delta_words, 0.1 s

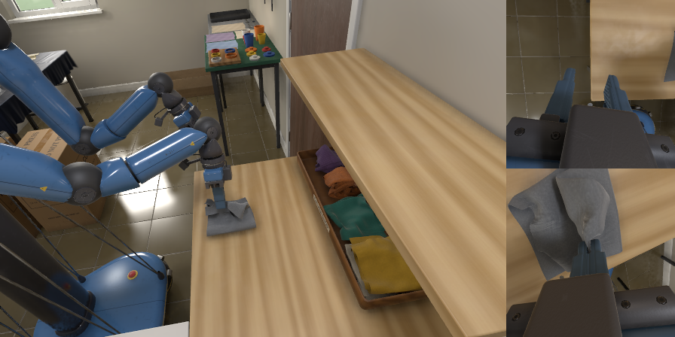R -144 602 557, 5 94 -33, 4 -33 -94, 3. L -218 532 811, 42 91 -1, -4 0 -100, 39. Base. Camera 668, -5 65 76, 100 8 0

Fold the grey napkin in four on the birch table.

R left 1 down 5 away 5 tipnear 1 close 3 L right 0 B500500500
